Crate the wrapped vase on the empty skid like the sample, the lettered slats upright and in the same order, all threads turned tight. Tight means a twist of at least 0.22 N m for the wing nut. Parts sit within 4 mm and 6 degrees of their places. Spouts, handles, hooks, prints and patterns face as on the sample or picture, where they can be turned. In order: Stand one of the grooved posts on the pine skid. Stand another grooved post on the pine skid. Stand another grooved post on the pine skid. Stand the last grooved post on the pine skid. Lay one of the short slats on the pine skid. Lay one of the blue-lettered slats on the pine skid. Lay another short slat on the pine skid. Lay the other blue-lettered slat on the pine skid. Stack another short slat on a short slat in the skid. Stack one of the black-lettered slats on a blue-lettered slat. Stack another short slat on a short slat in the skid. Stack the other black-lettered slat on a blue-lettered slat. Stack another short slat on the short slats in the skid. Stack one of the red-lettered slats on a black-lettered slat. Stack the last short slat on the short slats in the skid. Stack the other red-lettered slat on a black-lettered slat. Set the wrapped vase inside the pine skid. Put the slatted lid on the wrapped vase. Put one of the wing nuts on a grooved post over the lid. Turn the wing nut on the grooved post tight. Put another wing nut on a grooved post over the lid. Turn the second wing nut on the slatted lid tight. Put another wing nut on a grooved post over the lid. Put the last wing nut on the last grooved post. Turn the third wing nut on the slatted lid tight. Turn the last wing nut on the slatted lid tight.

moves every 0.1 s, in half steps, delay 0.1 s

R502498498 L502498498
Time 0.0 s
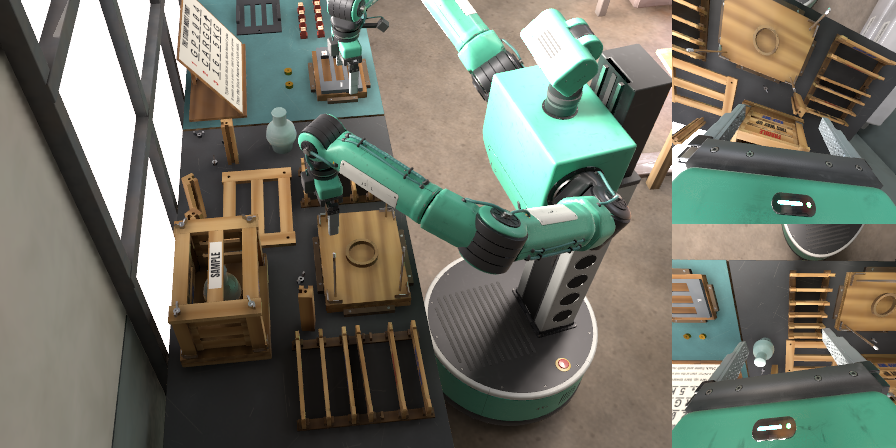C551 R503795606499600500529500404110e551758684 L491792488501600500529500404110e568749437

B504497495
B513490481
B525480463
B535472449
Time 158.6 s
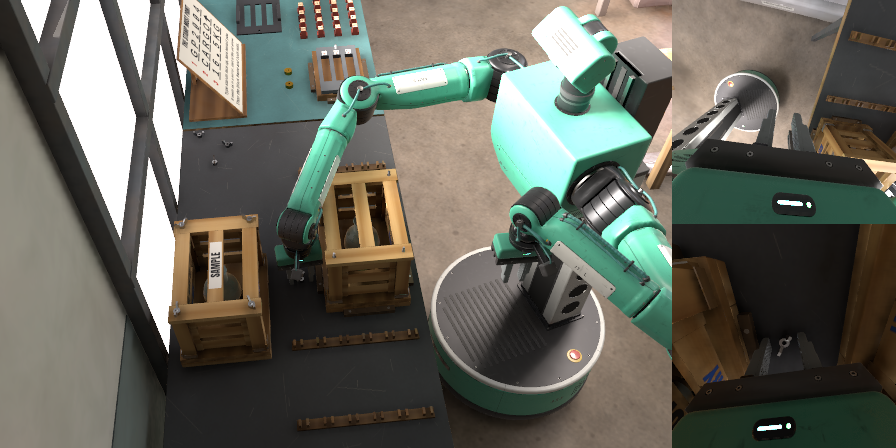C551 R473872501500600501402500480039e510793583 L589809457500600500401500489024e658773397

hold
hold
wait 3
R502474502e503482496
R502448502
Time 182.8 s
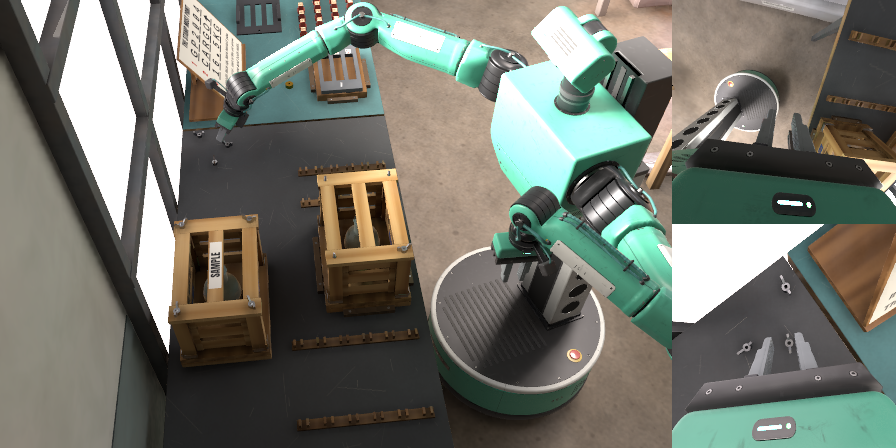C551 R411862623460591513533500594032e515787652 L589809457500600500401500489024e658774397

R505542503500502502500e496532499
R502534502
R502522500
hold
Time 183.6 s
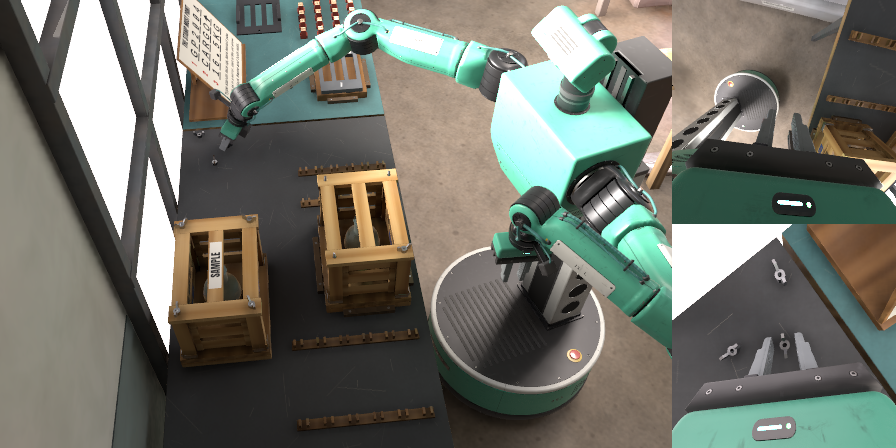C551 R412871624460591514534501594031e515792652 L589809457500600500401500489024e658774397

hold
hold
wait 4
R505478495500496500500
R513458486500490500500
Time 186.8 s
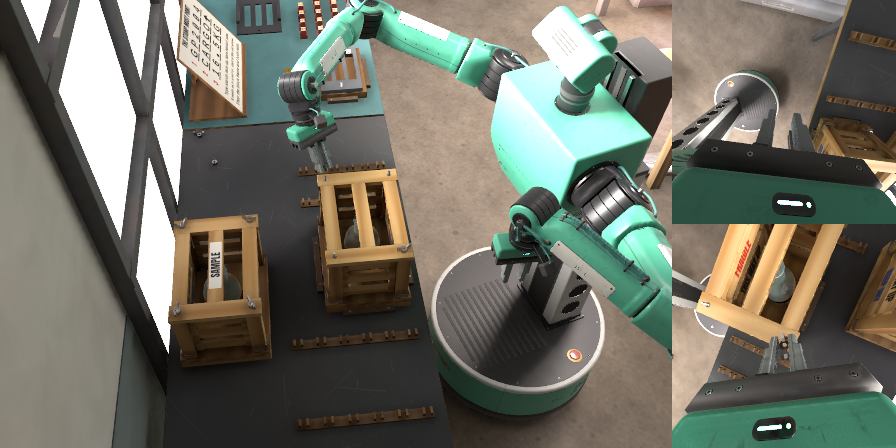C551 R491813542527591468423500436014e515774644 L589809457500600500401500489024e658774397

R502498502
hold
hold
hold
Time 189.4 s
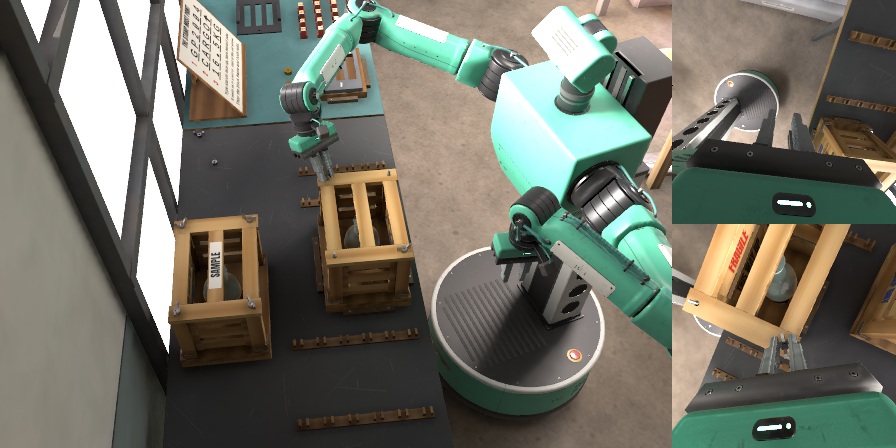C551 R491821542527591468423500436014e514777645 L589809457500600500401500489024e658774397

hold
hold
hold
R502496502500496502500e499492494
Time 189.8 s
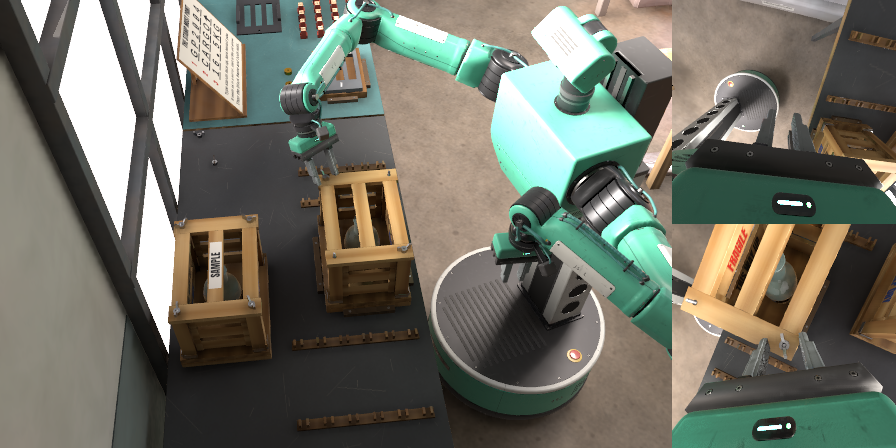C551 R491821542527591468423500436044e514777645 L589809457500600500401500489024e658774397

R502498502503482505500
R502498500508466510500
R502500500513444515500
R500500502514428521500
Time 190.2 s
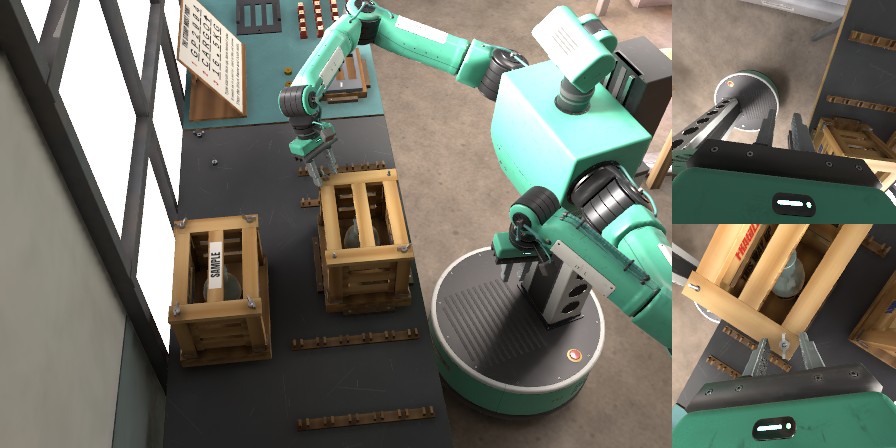C551 R491821542527594480442499418044e513775639 L589809457500600500401500489024e658774397

R499500504513422527500e492482451
R501500504508420528500
R501498504505420527500
R501500504501424527500e501492494
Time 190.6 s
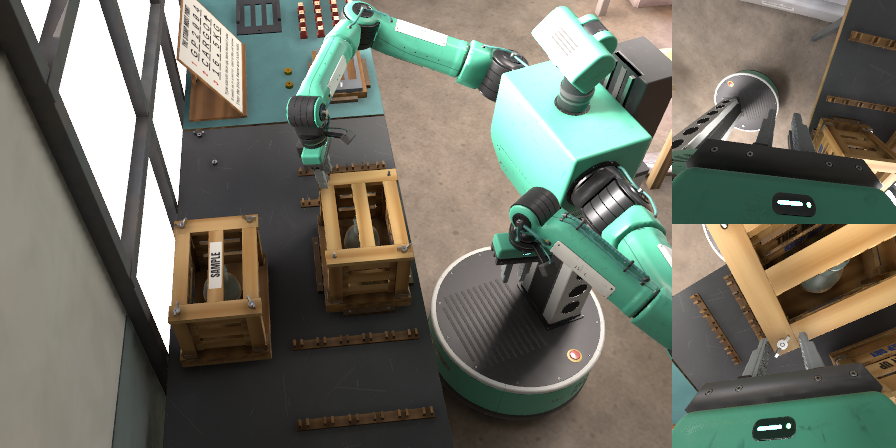C551 R490822542515599498492500400044e512773632 L589809457500600500401500489024e658774397

R499500506497438524500
R499500504497454516500
R502498502498476508500
hold
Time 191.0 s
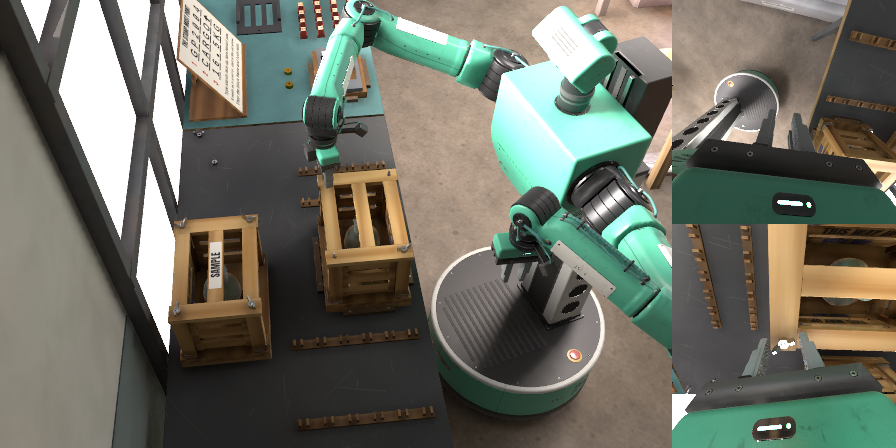C551 R490822543500600500534501406044e512772633 L589809457500600500401500489024e658774397

hold
hold
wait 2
R490500500
R476500499
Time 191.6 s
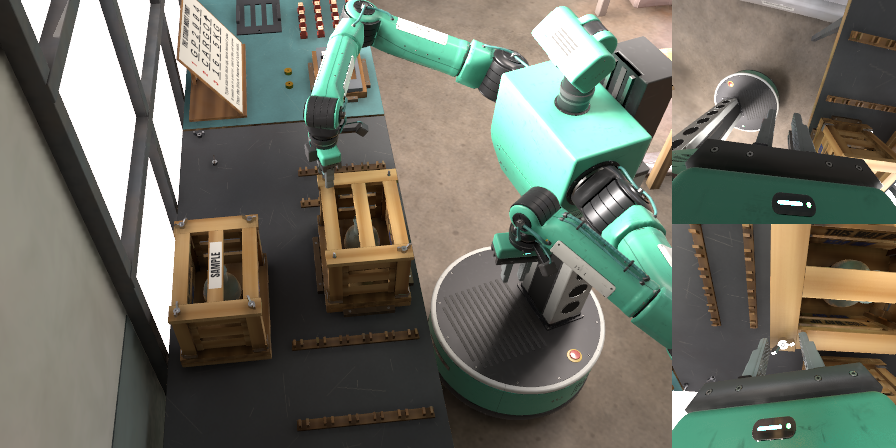C551 R489822543500600500534501406044e512772633 L589809457500600500401500489024e658774397

R469500504
R471498512
R481498525
R489498534
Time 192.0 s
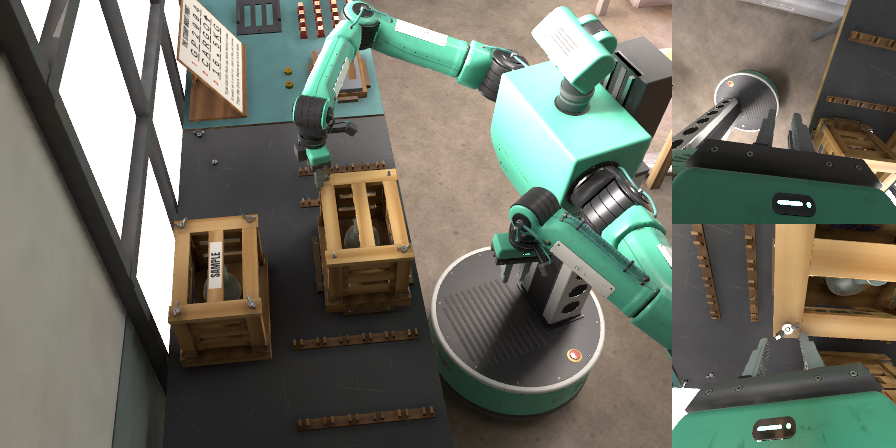C551 R483822545500600501534501406044e512773633 L589809457500600500401500489024e658774397

R496498538
R500498539
R514498531
R528498522e509496526
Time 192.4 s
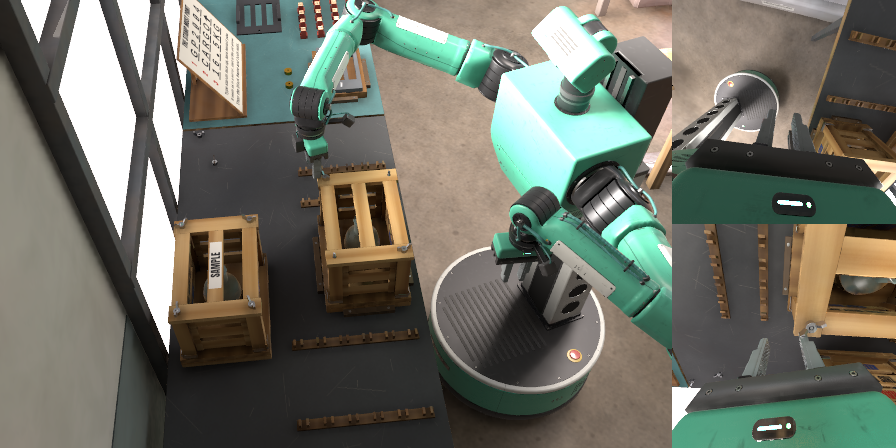C551 R482822552500600500534500406044e513774639 L589809457500600500401500489024e658774397

R538498516e509494524
R540498512e507496518
R535498497
R526498481
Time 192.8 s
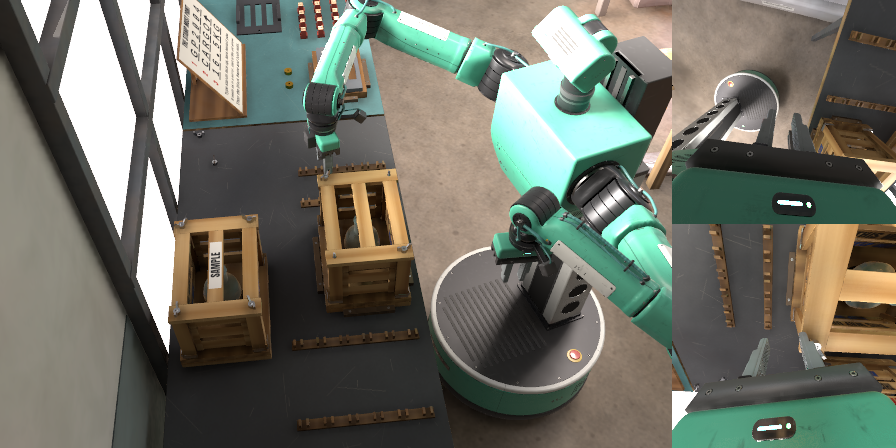C551 R491822554499600500534501406044e515773644 L589809457500600500401500489024e658773397

R519498469
R509498465
R494498468
R478498477
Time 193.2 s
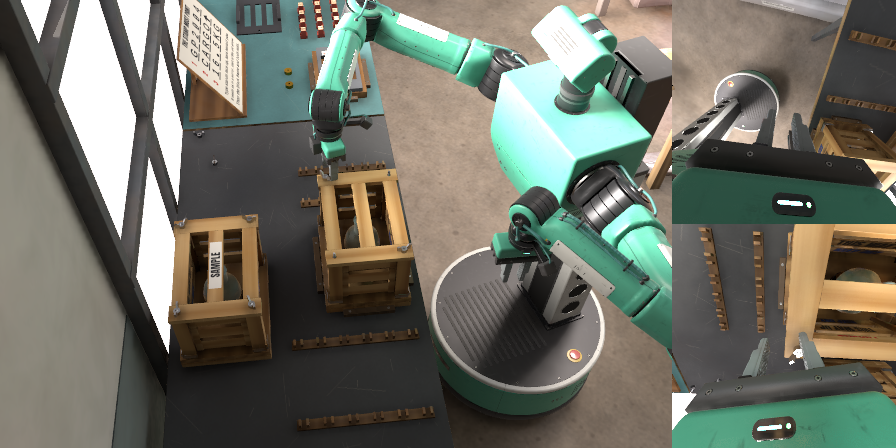C551 R492822547500600501534501406043e513772638 L589809457500600500401500489024e658773397

R466498485
R463500490
R467500503
R474498519
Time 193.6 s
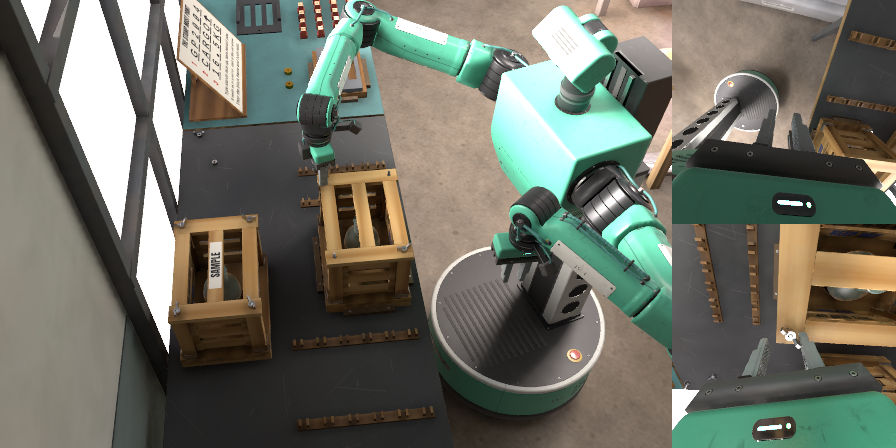C551 R485822545500600501534501406044e512773634 L589809457500600500401500489024e658773397

R481498533
R492498539
R507498536e510498531
R523498529e510494529
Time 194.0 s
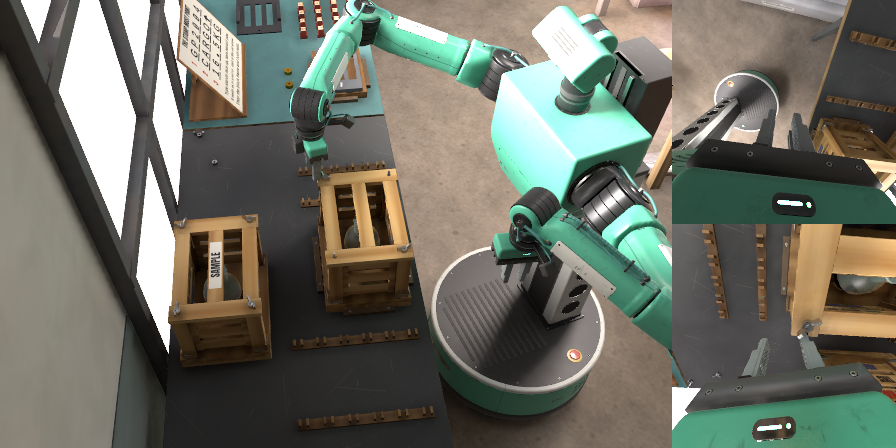C551 R482822551500600500534500406044e513774638 L589809457500600500401500489024e658773397

R535498519
R540498514
R538498502
R531498486
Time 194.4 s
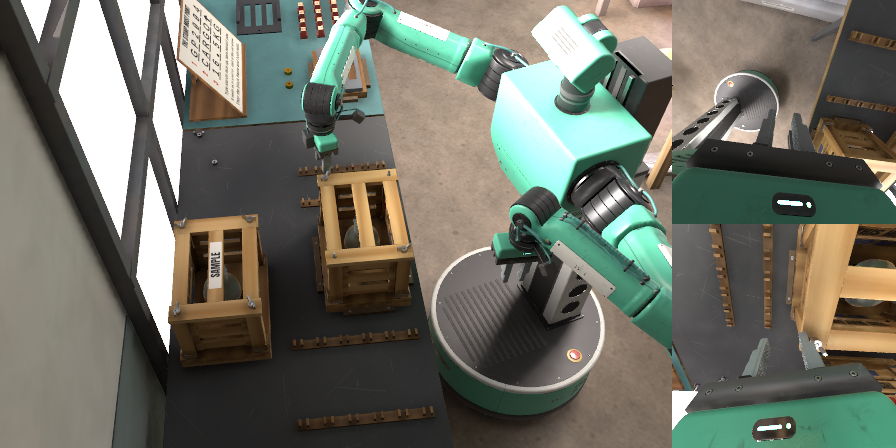C551 R490822554499600500534501406044e515773644 L589809457500600500401500489024e658773397

R524498472
R513498466
R499498467
R481498474
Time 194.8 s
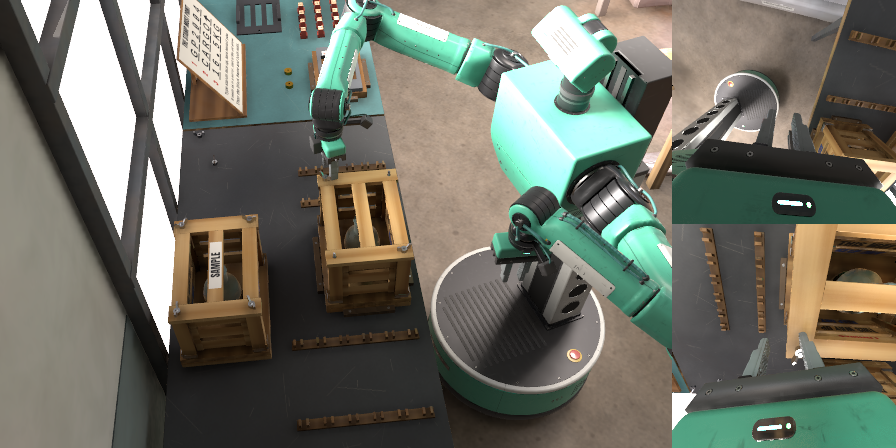C551 R492822548500600501534501406044e513772638 L589809457500600500401500489024e658773397

R471498482
R466500489
R465500501
R469498514
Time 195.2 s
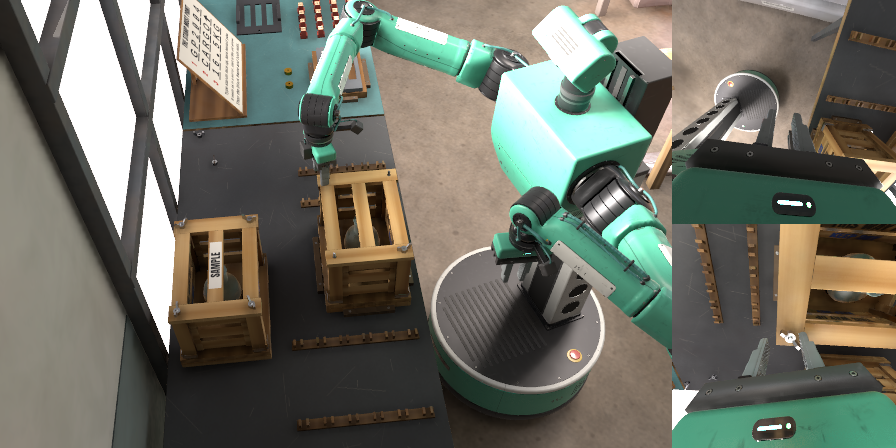C551 R486822545500600501534501406044e512773634 L589809457500600500401500489024e658773397

R478498528e505498515
R488498536
R503498537
R520498533
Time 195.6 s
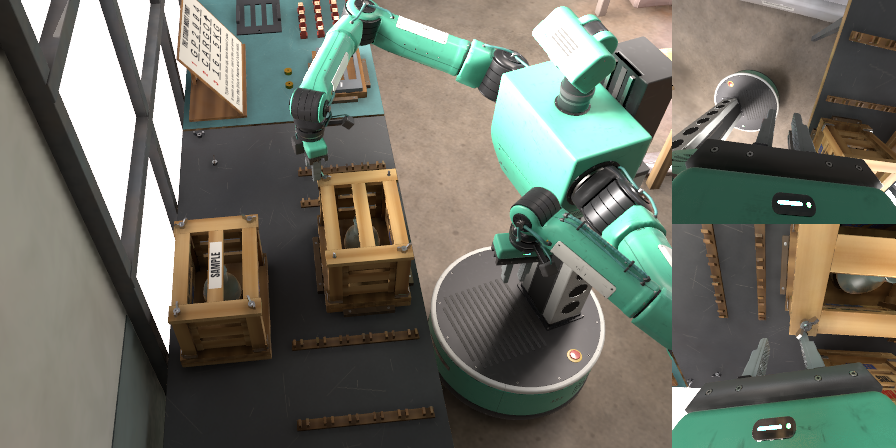C551 R482822550500600500534500406044e513773637 L590809457500600500401500489024e658774397

R532498525
R538498516
R540498504
R536498493
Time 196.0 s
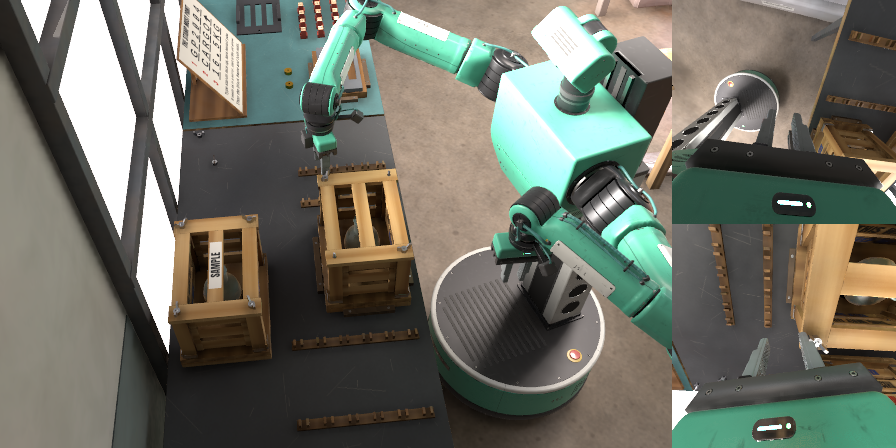C551 R489822554499600500534501406044e515773644 L589809457500600500401500489024e658774397

R527498479
R515498468
R501498465
R488498469
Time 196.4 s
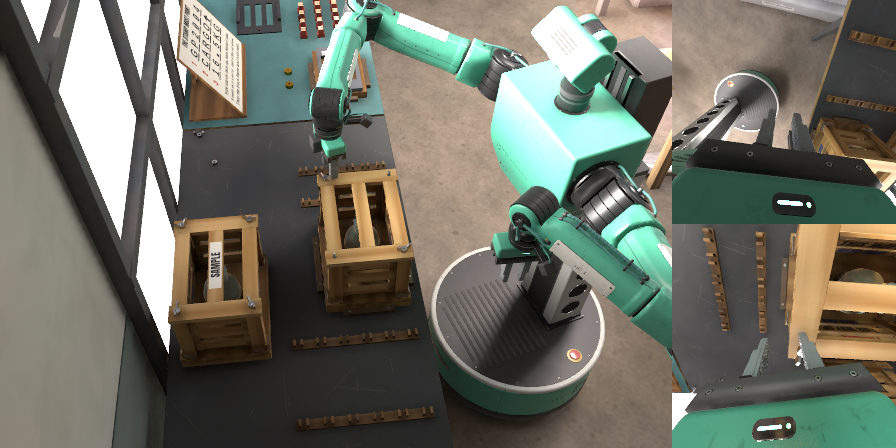C551 R493822550499600501534501406043e514773641 L589809457500600500401500489024e658774397

R476498477
R466500487e495498476
R462500496
R466498507
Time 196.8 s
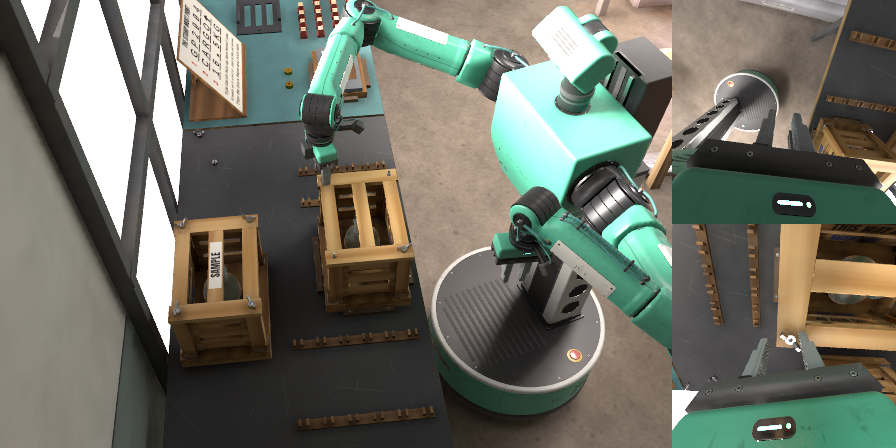C551 R486822545500600501534501406044e512772634 L589809457500600500401500489024e658774397

R475498521
R485498534
R498498538
R513498537
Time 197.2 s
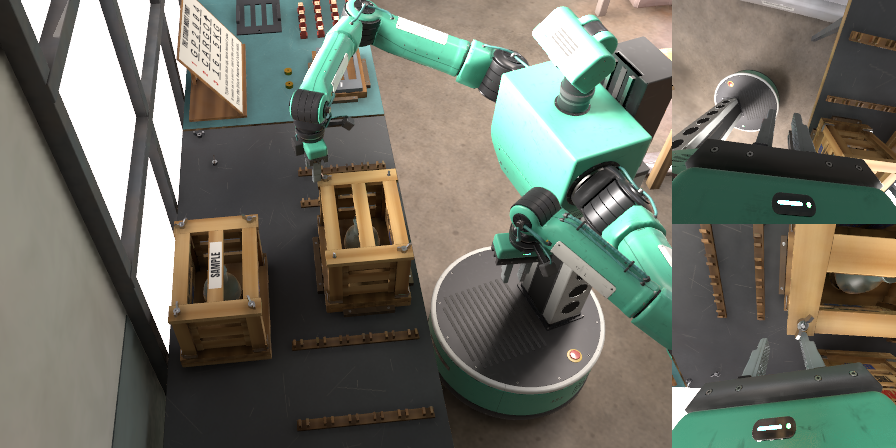C551 R482822550500600500534500406044e513773638 L589809457500600500401500489024e658774397

R527498528
R537498518
R539498510
R539498500
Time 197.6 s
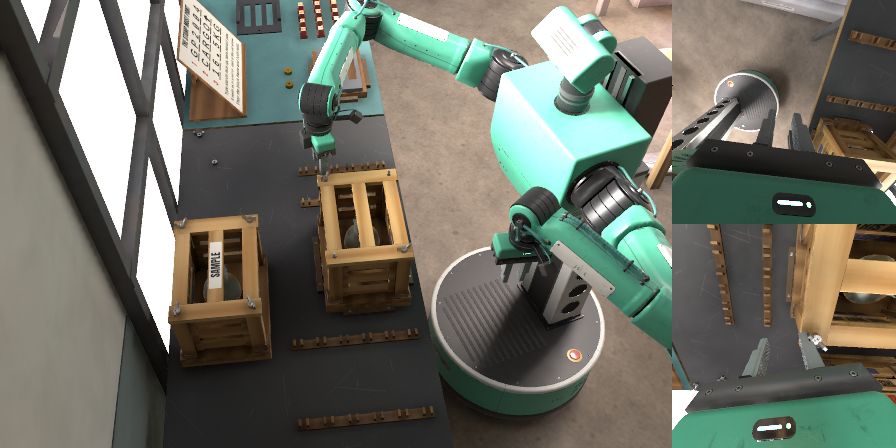C551 R488822554499600500534501406044e514773643 L589809457500600500401500489024e658774397

R530498484
R520498471e493490474
R507498465
R495498466
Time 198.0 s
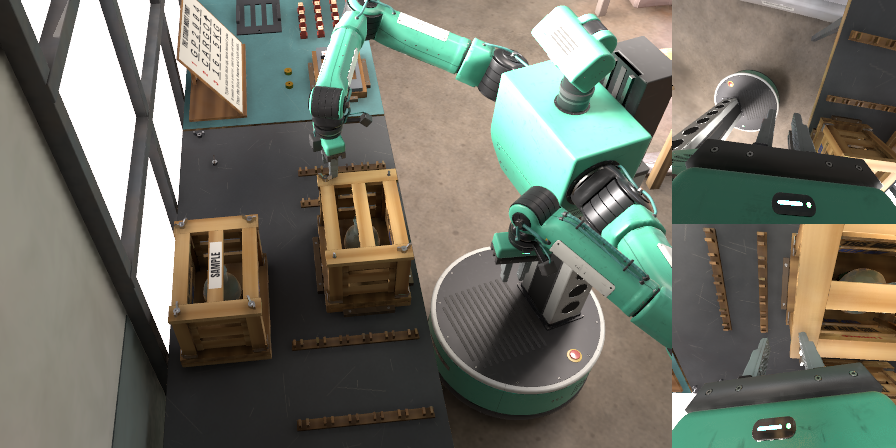C551 R493822549499600501534501406043e514772640 L589809457500600500401500489024e658773397

R484500476
R480500486
R488502487
R499502484
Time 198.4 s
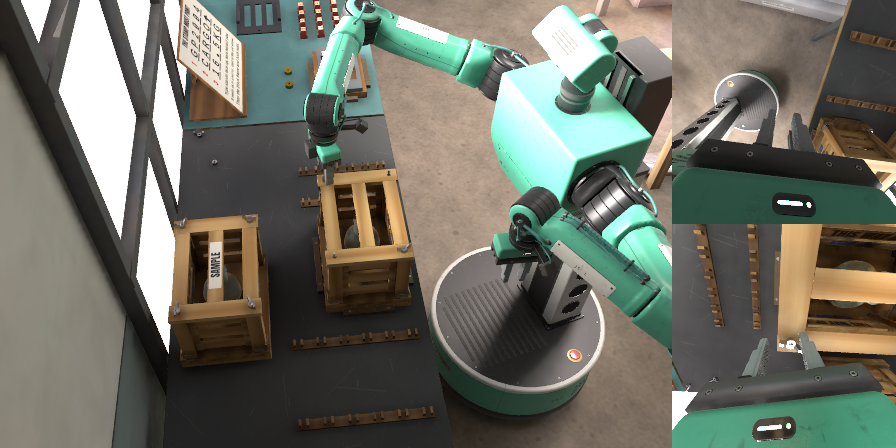C551 R489822545500600501534501406044e512772636 L589809457500600500401500489024e658773397

R504502489
hold
hold
R501498504498500500460
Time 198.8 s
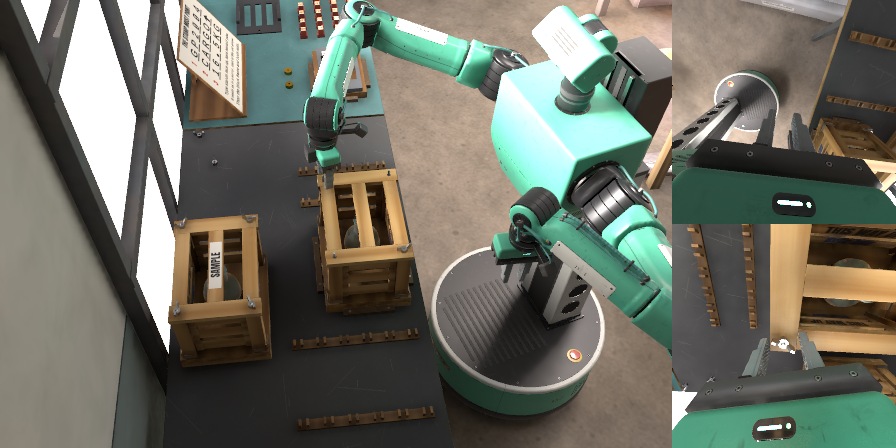C551 R490823543500600501534501406044e512772633 L589809457500600500401500489024e658773397

R502498502498500500460
R502498502500500500464
hold
hold
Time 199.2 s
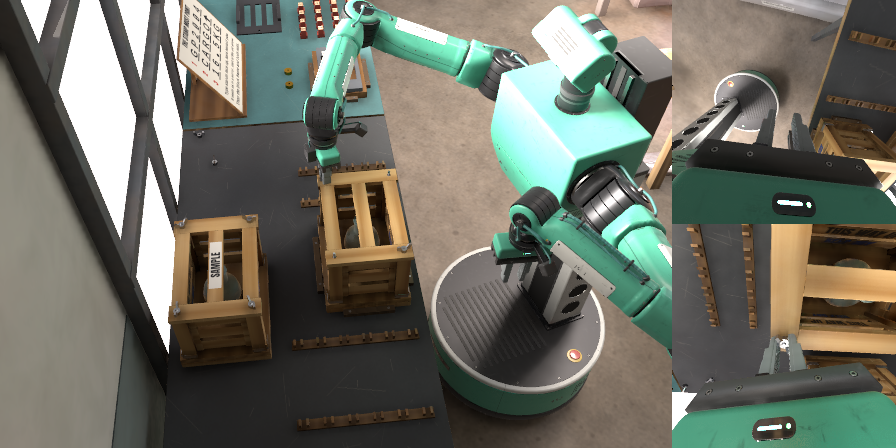C551 R490823543500600500534500406013e512772634 L589809457500600500401500489024e658773397

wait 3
R502498502500516502500
R502498502500534502500
R502498502500554500500e503490496
R502498502500568500500
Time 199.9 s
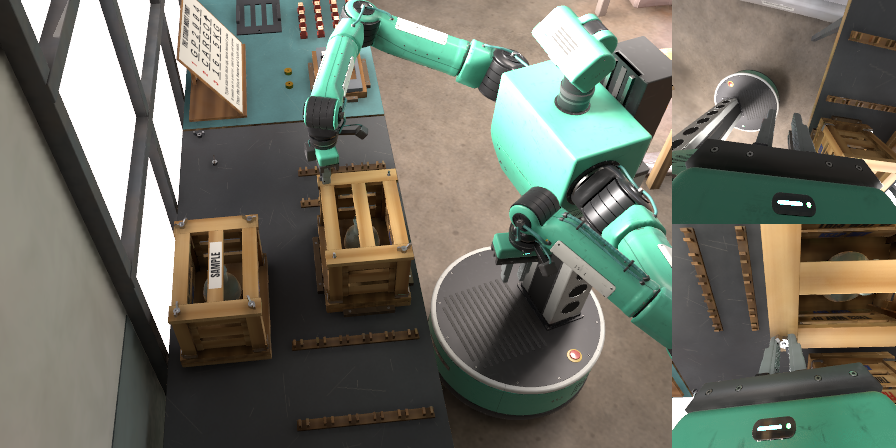C551 R490823543499600500517500401013e512771634 L589809457500600500401500489024e658774397

R502498502500574500500
R502498502500576500500
R502498502500576500500e503486496
R502498502500576500500
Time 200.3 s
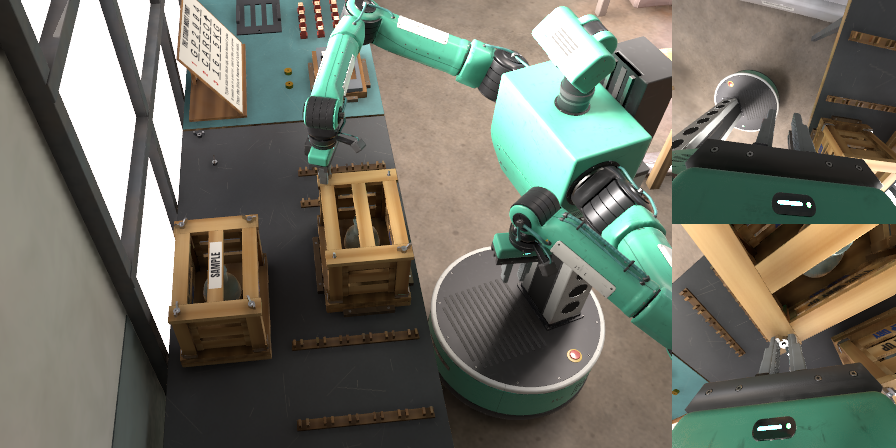C551 R490823543500600500468500405013e513770634 L589809457500600500401500489024e658774397

R502498502500576500500
R502498502500576500500
R502498502500576500500e503486495
R502498502500576500500
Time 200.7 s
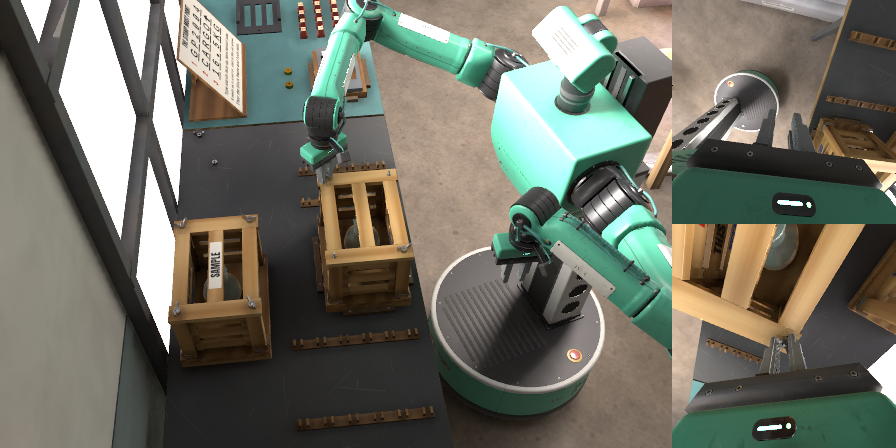C551 R490823543500600500422499438013e513767634 L589809457500600500401500489024e658773397

R502498502500576500500
R502498502500578500500
R502498502500578500500e505484495
R502498502500574500500
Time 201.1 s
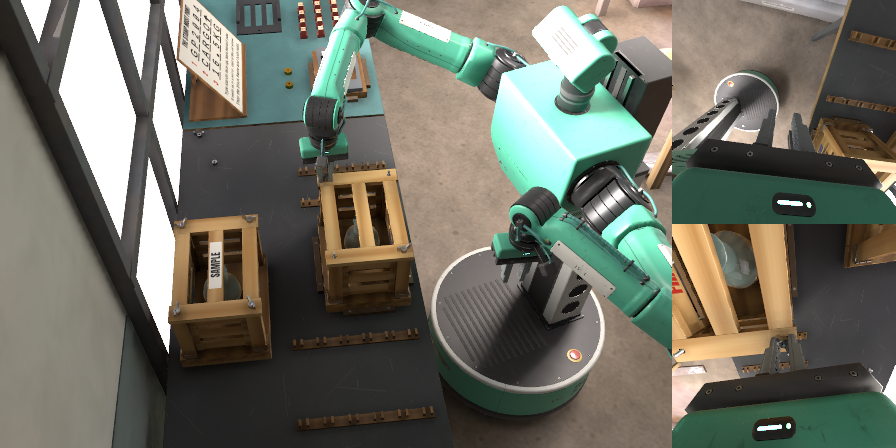C551 R490823543500600500400500491013e514764633 L589809457500600500401500489024e658773397

R502498502500556500500
R502498502500482500500
hold
hold
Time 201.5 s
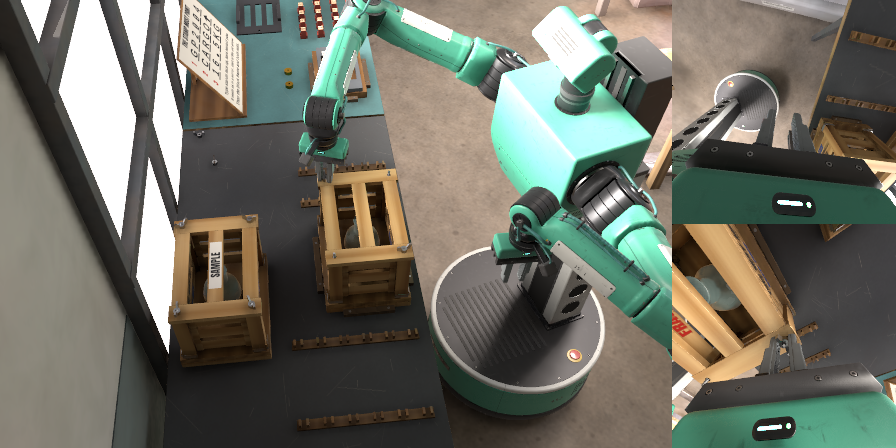C551 R490823543500600500401500512013e515763633 L589809457500600500401500489024e658774397

hold
hold
R502498502500498500531
hold
hold
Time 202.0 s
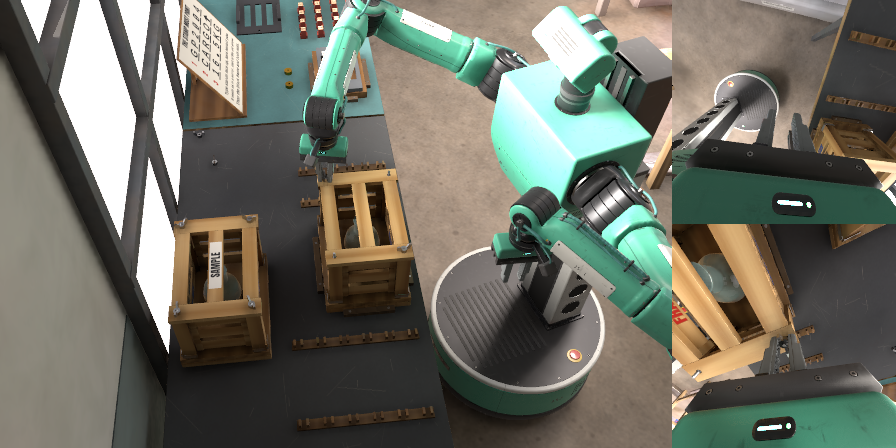C551 R490823543500600500401500511025e515763633 L589809457500600500401500489024e658774397

hold
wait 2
R502496500 L502496502
R502486500e501484496 L502486502e498486500
R502470502e500468498 L502470502e498470500
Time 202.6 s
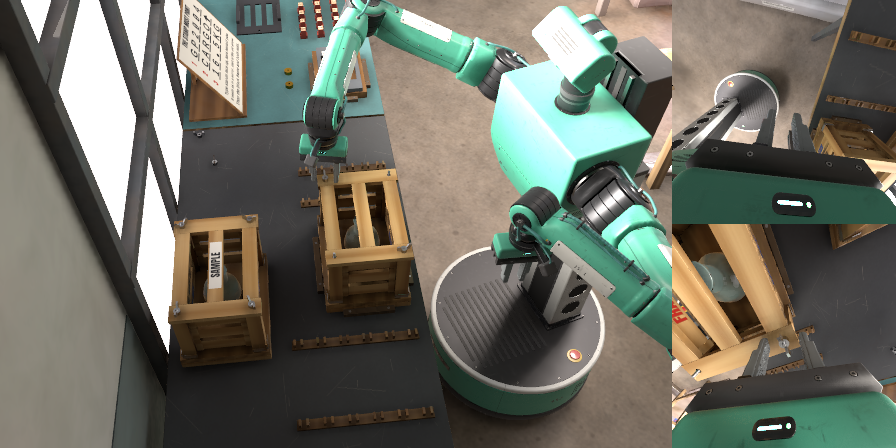C551 R490822543500600500401500510044e515762633 L589809457500600500401500489024e658772397

R502454502e500460498 L502456502e496460499
R502450502e500460498 L502448502e496458501
R502456502e498464498 L502454502e496460501
R502462502e498464498 L502462502e496462499
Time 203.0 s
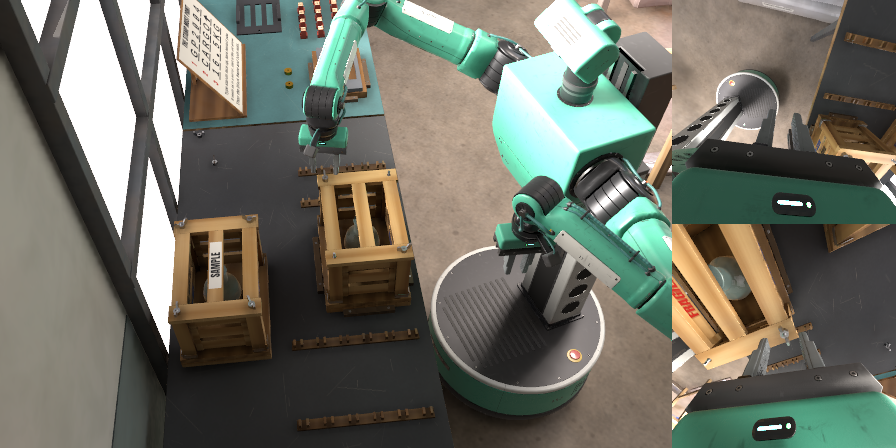C551 R490814543500600500401500510044e515755633 L589800457500600500401499489024e658766398

R502470502e496466497 L502470502e498464500
R502484502e496478497 L502484502e498476498
hold
hold
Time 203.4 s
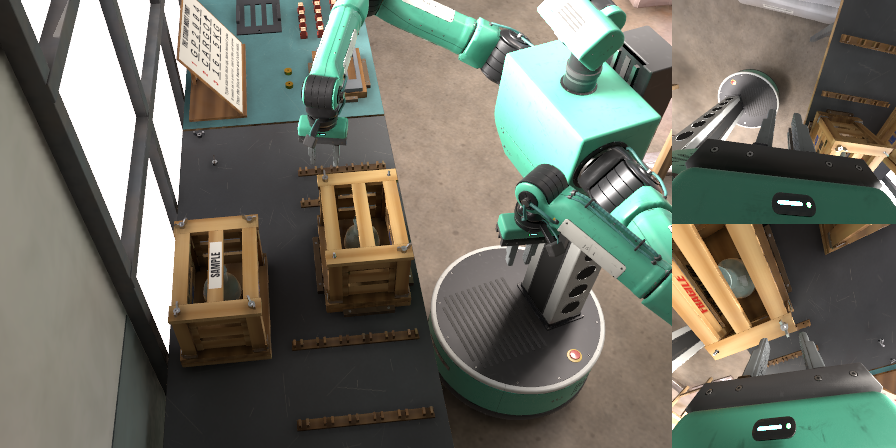C551 R490808543500600500401500510044e515748633 L589794457500600500401500489024e658758397

hold
hold
R502496502
B504497493
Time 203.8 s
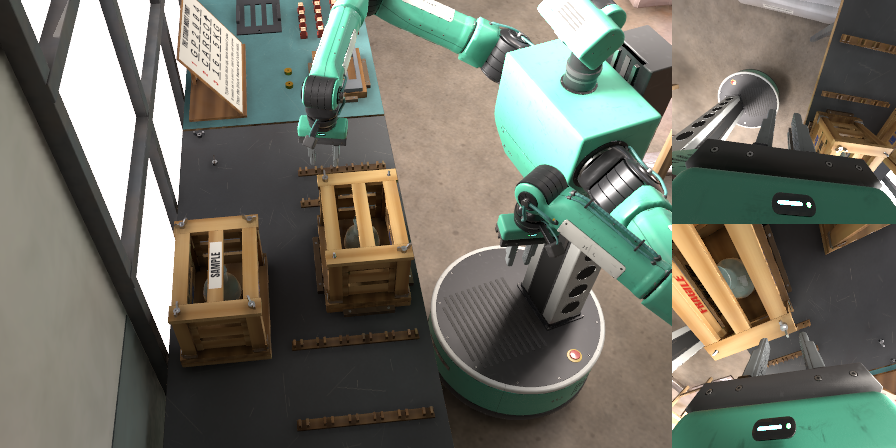C551 R490808543500600500401500510044e515748633 L589794457500600500401500489024e658759397

B510491480
B518483465
B525476451
B530471441
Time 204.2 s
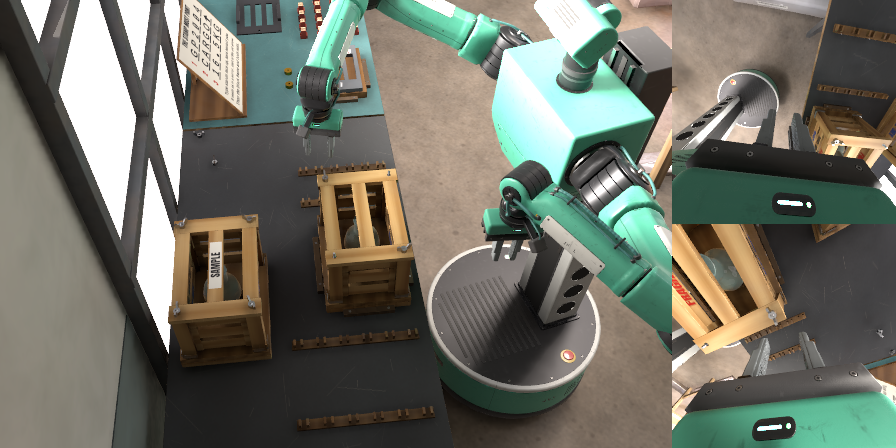C551 R482808557499600500402499518044e514748649 L575794464499600500400499497024e632758401

B532468434
B534466430
B534466430
B532468434
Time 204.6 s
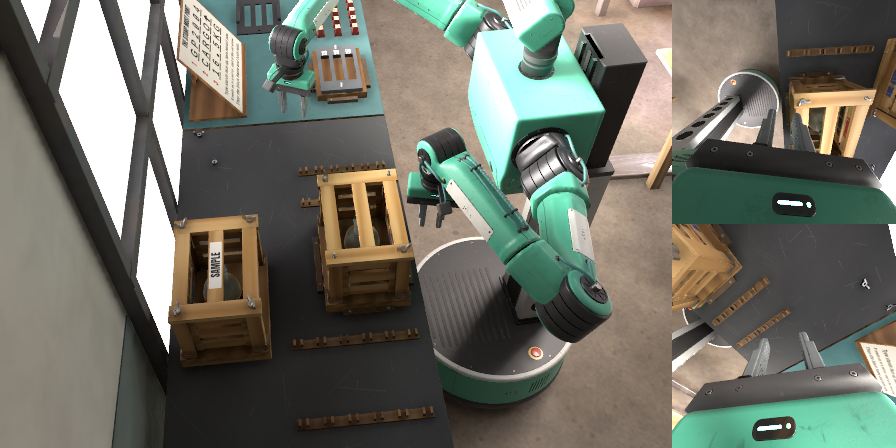C551 R468808595500600500406500535044e515748675 L543794486500600500401500515024e594758411

L504498501 B529472441
B524477451
B517483464
B510490479
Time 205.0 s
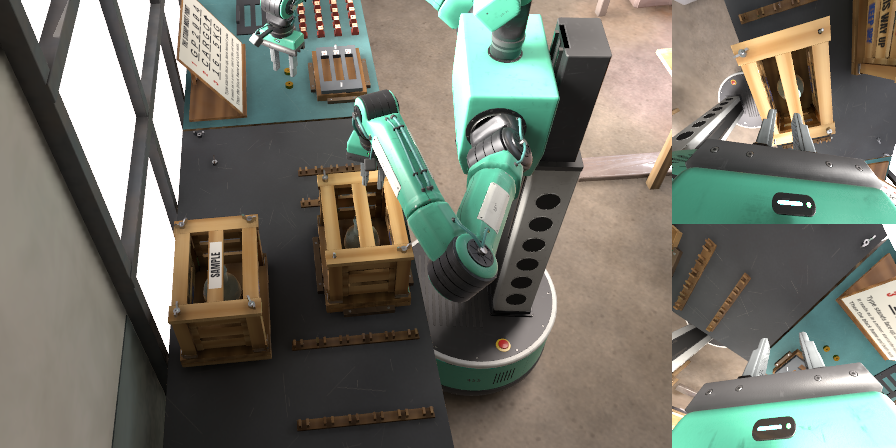C551 R461808634500600500414500551044e522748704 L515794514500600500405500532024e552759430

hold
hold
hold
hold
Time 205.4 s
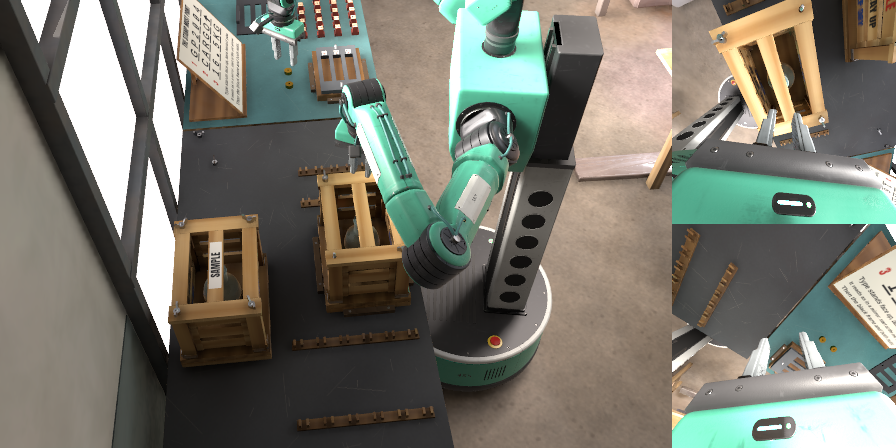C551 R461808642500600500416500554044e525748710 L511794520500600500407500536024e544759435

hold
hold
hold
hold
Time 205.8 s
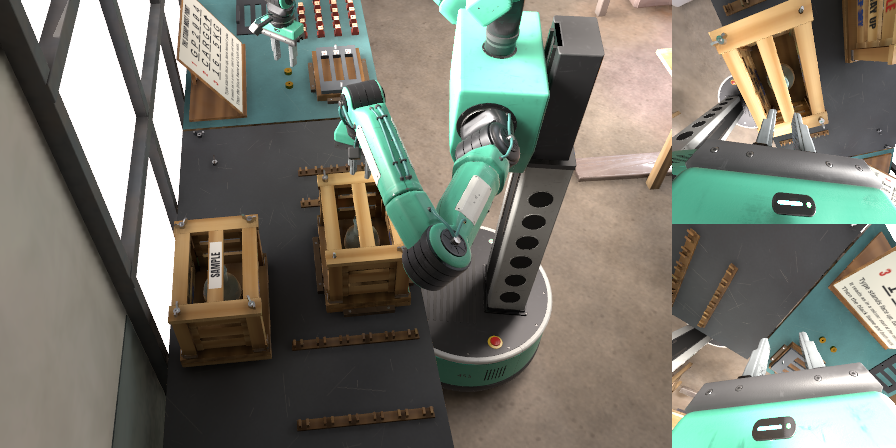C551 R461808642500600500416500555044e524748710 L510794520500600500407500536024e544759435

hold
hold
L487508516500498500500
L467520530502496498500
